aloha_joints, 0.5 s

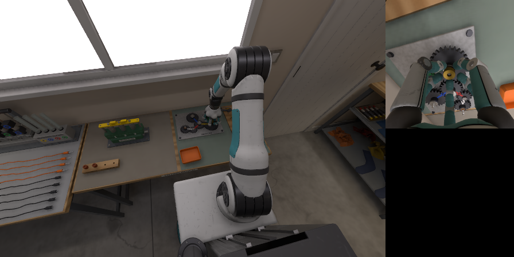R joints 9 42 105 0 32 -120, 573 -80 49, 0 0 -100, -36 93 0, 33, tips 0 -24 146, 23 -8 146, 15 20 146, -14 20 146, -23 -8 146. Torso joints 772. Base. Head -12 56. Camera 12 172 854, 55 -12 -83, -21 -98 0
[0.154, 0.741, 1.833, -0.003, 0.566, -2.091, 0.21, 0.000, -0.024, 0.146, 0.023, -0.008, 0.146, 0.015, 0.020, 0.146, -0.014, 0.020, 0.146, -0.023, -0.008, 0.146, 0.772, 0.000, 0.000, 0.000, -0.208, 0.978]

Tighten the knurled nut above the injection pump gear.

[0.153, 0.742, 1.829, -0.005, 0.572, -1.848, 0.13, 0.000, -0.020, 0.146, 0.016, -0.005, 0.147, 0.011, 0.014, 0.146, -0.009, 0.013, 0.147, -0.017, -0.006, 0.146, 0.772, 0.000, 0.000, 0.000, -0.210, 0.978]
